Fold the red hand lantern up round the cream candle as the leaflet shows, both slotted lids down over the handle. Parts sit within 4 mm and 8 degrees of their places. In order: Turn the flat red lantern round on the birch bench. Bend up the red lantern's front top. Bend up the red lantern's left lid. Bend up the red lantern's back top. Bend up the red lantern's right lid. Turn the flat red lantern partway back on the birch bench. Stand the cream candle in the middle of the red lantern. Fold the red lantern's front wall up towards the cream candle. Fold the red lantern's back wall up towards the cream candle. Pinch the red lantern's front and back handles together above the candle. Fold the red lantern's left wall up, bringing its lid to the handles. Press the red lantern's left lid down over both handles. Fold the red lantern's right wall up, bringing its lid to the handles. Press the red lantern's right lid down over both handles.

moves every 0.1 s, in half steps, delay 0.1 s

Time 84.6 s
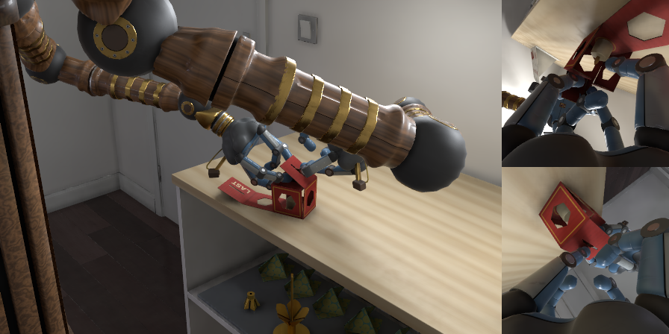C525 R525651577429557541450418529014t500500679i534500632m500534632r466500632e556588448 L515656578579552466461584538015t500560679i515500679m500525623r483499679e362599632

L500494500481500512500
R498502500 L500494500479500512500
L500496500485500507500
hold
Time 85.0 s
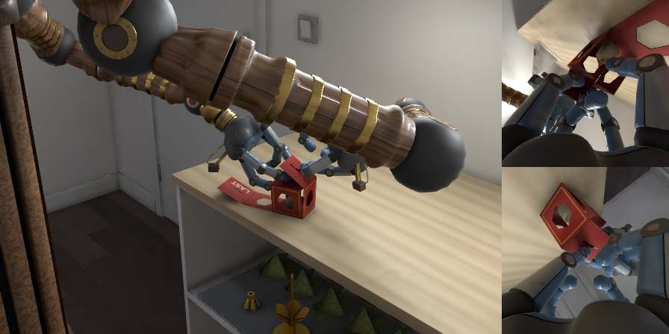C525 R525652577429557541451418529014t500501678i534500632m500534632r466500632e556588448 L515655578574553459454585526015t500560679i515500679m500525623r483500679e368588639

hold
hold
hold
Rt500498501 Li495500499r503500500
hold
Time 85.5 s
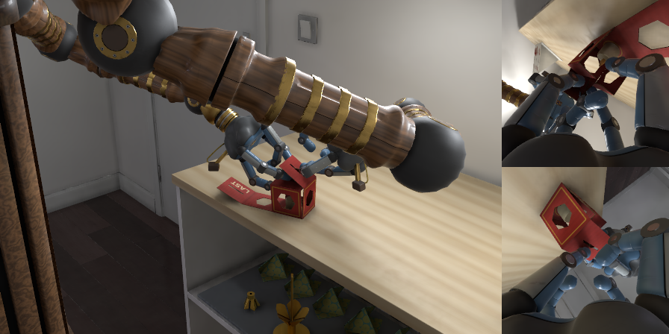C525 R525651577429557541450418529014t500501678i534500632m500534632r466500632e556588448 L515655578574553459454585526015t500560679i514500679m500525623r483500679e368588639

Li496500500
Li497500500
Rt500498501 Li495501499
Li495501499
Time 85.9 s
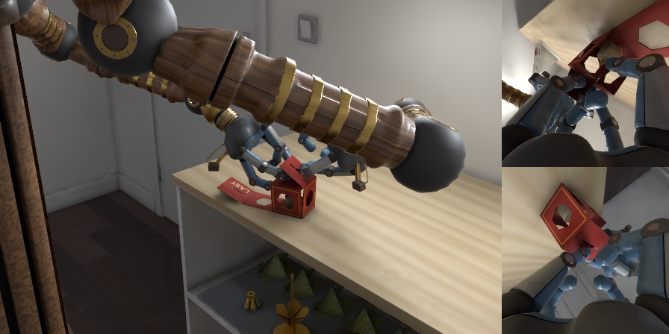C525 R525651577429557541450418529014t500500678i534500632m500534632r466500632e556588448 L515655578574553459454585526015t500560679i511500679m500525623r485499679e368588639

Rt500498501 Li495501499r500501500
Li496500498
Li498500498
Li504499500r501501500
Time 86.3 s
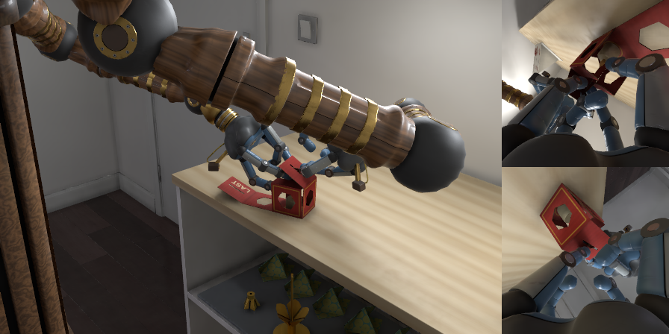C525 R525652577429557541450418529015t500499679i534500632m500534632r466500632e556588448 L515655578574553459454585526015t500560679i507500679m500525623r485500679e368588639

Li506499501r502501500
Li506499501r503501499
Li502500500
Li498500500r503500498
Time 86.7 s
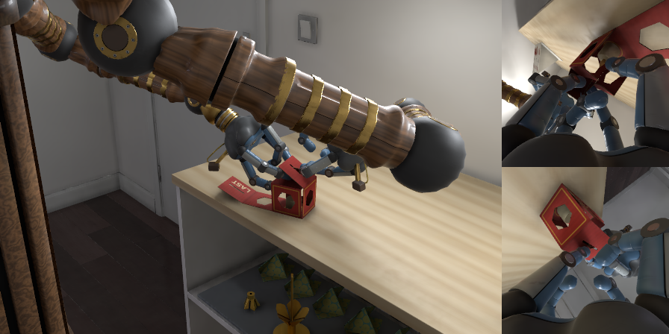C525 R525652577429557541450418529015t500499679i534500632m500534632r466500632e556588448 L515655579574553459454585526015t500560679i513499679m500525623r486501679e368588639

R498498498t500500501 Li497501500r500499499
Rt500501500 Lr499499500
Lt500490500i506500501r494500501
Rt500501499 Lr494501500
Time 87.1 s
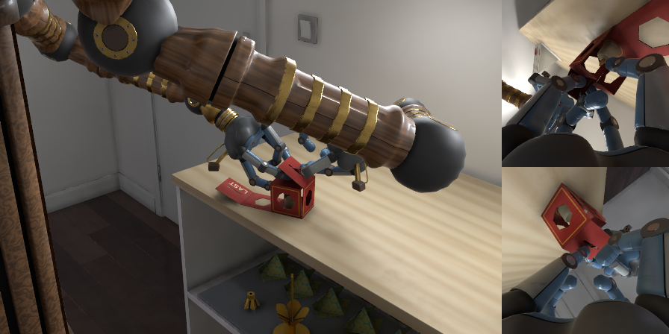C525 R525651577429557541450418529015t500499679i534500632m500534632r466500632e556588448 L515655578574553459454585526015t500559679i511500680m500525623r486500678e368588639

Li506500501r494500500
Li506500501r494500500
Li506500500r494499500
Li506500500r494500500
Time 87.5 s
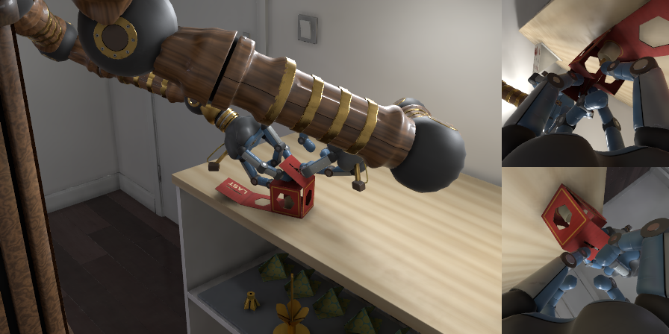C525 R525652577429557541450418529014t500500679i534500632m500534632r466500632e556588448 L515655578574553459454585526005t500550679i519500681m500525623r479501678e368588639

Li506500500r494500500
Li506500500r494500500
Li506500500r494500499
Li506500500r494500499
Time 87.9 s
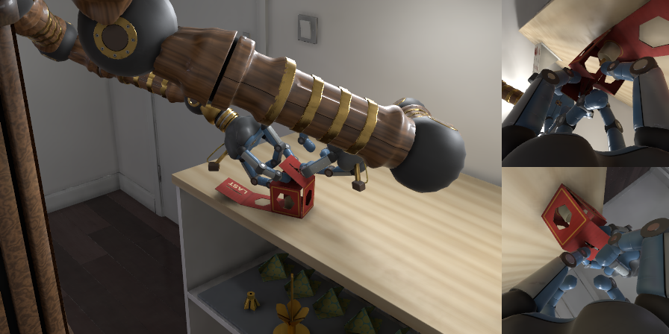C525 R525651577429557541450418529014t500500679i534500632m500534632r466500632e556588448 L515655578574553459454585526005t500550679i526500680m500525623r472500678e368588639

Li506500500r494500499
Li506500499r492500500
Li506500499r491500501
L498498498i506500499r490500501
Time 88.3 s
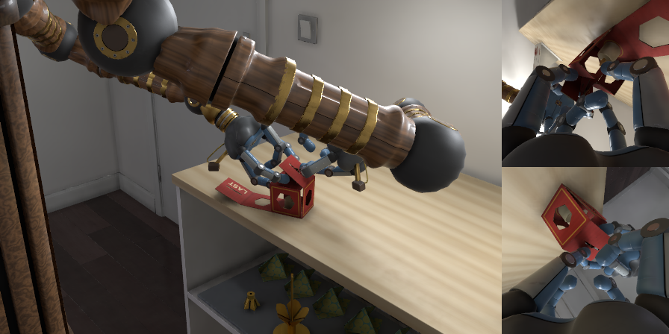C525 R525652577429557541450418529014t500500679i534500632m500534632r466500632e556588448 L515655578574553459454585526005t500550679i533500679m500525623r464500677e368588639

L496498498i506500499r490500501
L492498501i506500499r490500501
L490498501500498500500i508500500r489500501
L488498501i509500500r489500501
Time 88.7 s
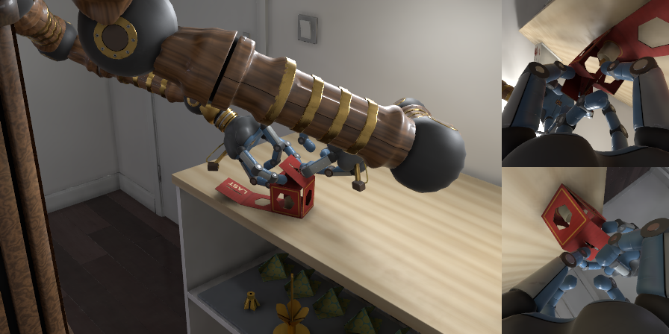C525 R525652577429557541450418529014t500500678i534500632m500534632r466500632e556588448 L514655579574553459454585526005t500550679i540500678m500525623r452500678e366588639

L486498501500498500500i510500501r490500500
L486498501500498500500i510500501
L486498501500498500500i510500500
L488498501500498500500i510500500
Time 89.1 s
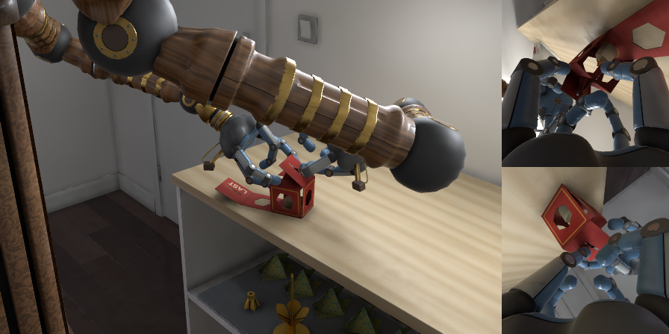C525 R525651577429557541450418529014t500500678i534500632m500534632r466500632e556588448 L511655580575553460454585525005t500550679i552500679m500525623r441500679e362589638

L490498501500498500500i509500500
L492498501500498500500
hold
hold
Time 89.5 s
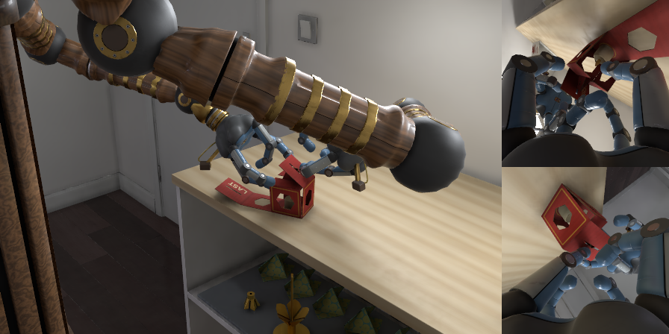C525 R525651577429557541450418529014t500500678i534500632m500534632r466500632e556588448 L510655581576553462453585524005t500550679i561500679m500525623r440500679e360590637

hold
L500504498
L500510498
L500514496
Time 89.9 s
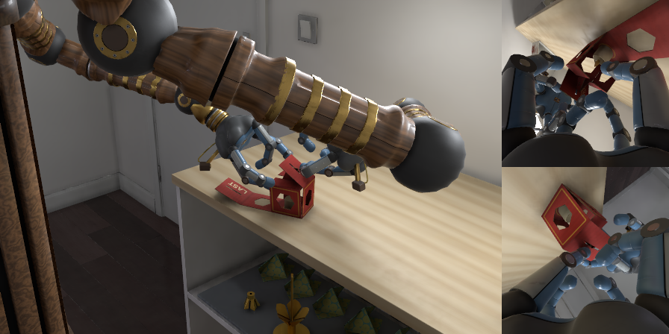C525 R525651577429557541450418529014t500500678i534500632m500534632r466500632e556588448 L510656581576553461453585524005t500550679i562500679m500525623r440500679e360590637

L502516498
L502516500
L502514500
L502512498
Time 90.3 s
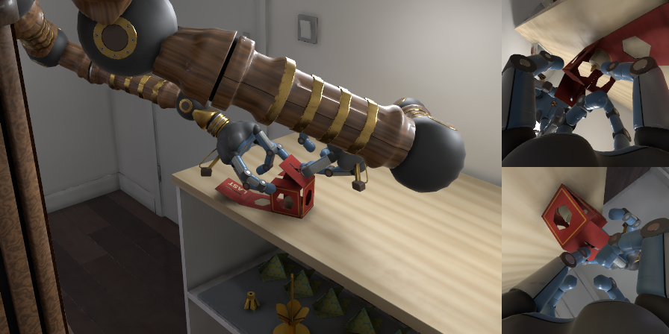C525 R525652577429557541450418529014t500500678i534500632m500534632r466500632e556588448 L510660581576553461453585524005t500550679i562500679m500525623r440500679e362591637

L500510498
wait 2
L500498498
hold
Li490500500r509500501
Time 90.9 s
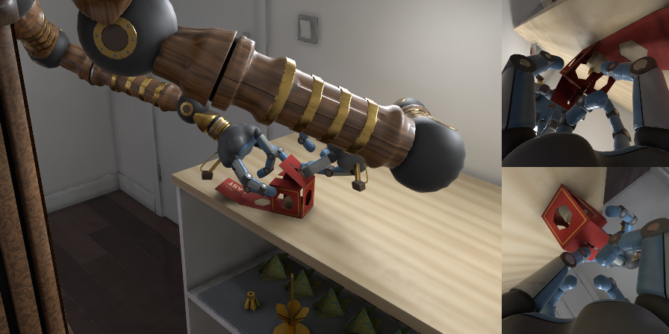C525 R525651577429557541450418529014t500500678i534500632m500534632r466500632e556588448 L511661581576553461453585524005t500550679i562500679m500525623r440500679e363592637

hold
Li490500500r509500500
Li492500500r507500500
hold
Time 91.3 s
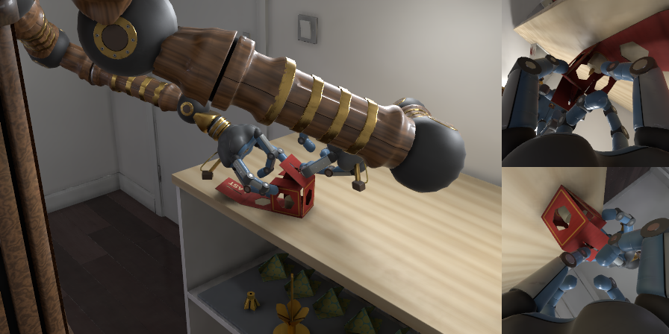C525 R525651577429557541450418529014t500500678i534500632m500534632r466500632e556588448 L511661581576553461453585524005t500550679i551500679m500525623r450500679e362592637

Li495500500
Li494501499r505499499
Li493501498r507499498
Rt500499501 Lr508499497
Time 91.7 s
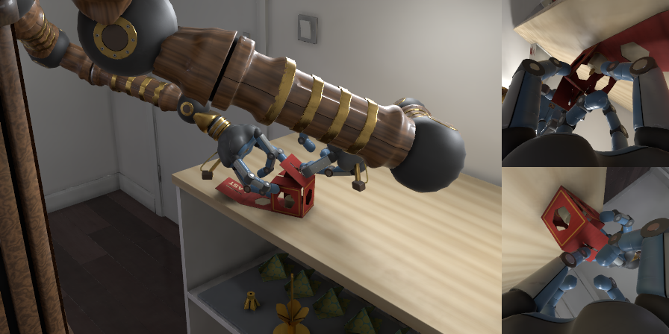C525 R525651577429557541450418529014t500500678i534500632m500534632r466500632e556588448 L511661581576553461453585524005t500550679i545500679m500525623r453500679e362592637

Li497501499
Li501500500r503499498
Rt500498501 Li503500500r500498499
hold
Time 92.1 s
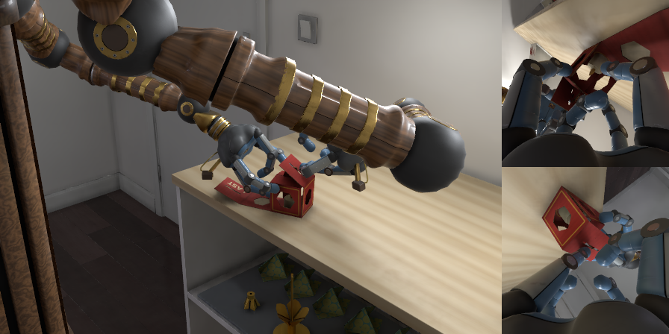C525 R525651577429557541450418529014t500500679i534500632m500534632r466500632e556588448 L511661581576553461453585524005t500550679i546500678m500525623r456500677e363592637

Rt500497501 Li501499501r496500502
L500498500
Rt500499500
Lr500501500
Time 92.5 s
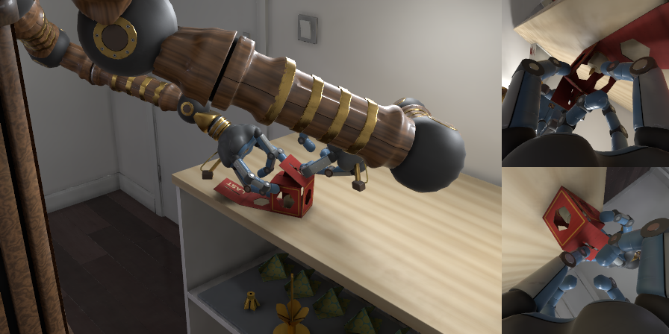C525 R525651577429557541450418529016t500499679i534500632m500534632r466500632e556588448 L511661581576553461453585524005t500550679i548500679m500525623r452500679e363591637

Li499501499
Rt500501500 Li498501499
Li498501498
R498500500500498500500 L500498498
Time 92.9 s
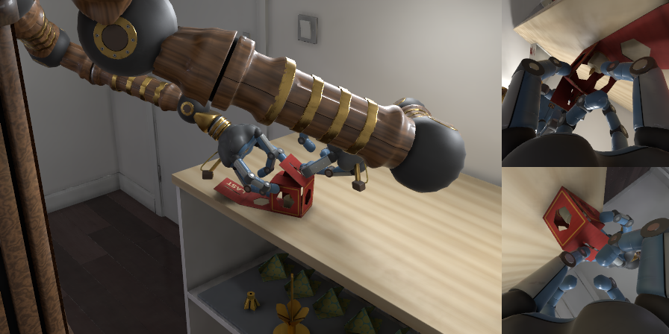C525 R525651577429557541450418529014t500500679i534500632m500534632r466500632e556588448 L511661581576553461453585524005t500550679i547500678m500525623r453500679e363591637

R498500502500496500500 L502498500
R496498504500494500500t500499500 Li501499501
R494498505500494500500 Li501499502
R494498505500494500500
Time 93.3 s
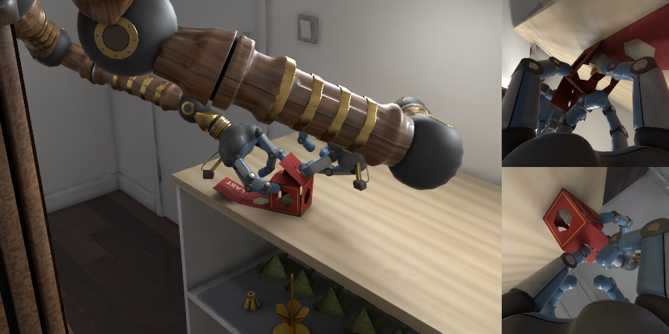C525 R525652578427557538450418527014t500501678i534500632m500534632r466500632e556588451 L511661582576553461453585524005t500550679i547500679m500525623r453500679e363591637

R494498503 L498498496
Rt500499501
Lr501499500
hold
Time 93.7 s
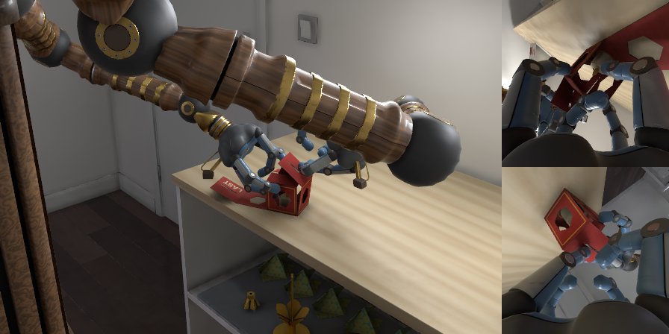C525 R524652579427557537449418526014t500500679i534500632m500534632r466500632e556588453 L511661581576553461453585524005t500550679i547500679m500525623r452500679e363591637

Lr501498500
Rt500498501 Lt500518500
Lt500519501r502499500
Lt500519500r502500500
Lt500511499i500500499r502501500
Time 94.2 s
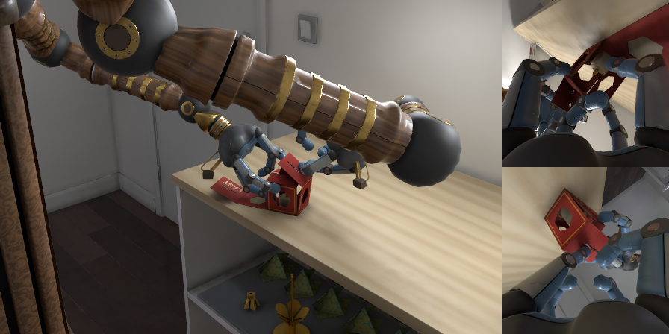C525 R524652579427557537449418526014t500500679i534500632m500534632r466500632e556588453 L511661581576553461453585524022t500566680i547500679m500525623r453499679e363591637

Lr502502500
Lr502503499
Lt500504500
Lt500505500r501501499
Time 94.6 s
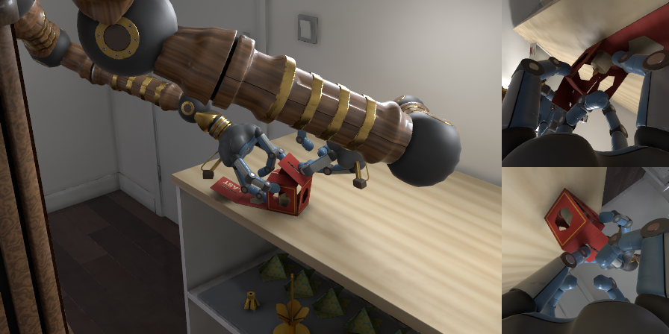C525 R524652579427557537449418526014t500500679i534500632m500534632r466500632e556588453 L511661581576553462453585524028t500573679i547500679m500525623r453501679e363591637

Lt500506500r500500499
Lr500499499
Lt500507501r500498499
Lr500497500
Lt500508501r500496501
Li495500500r500499501
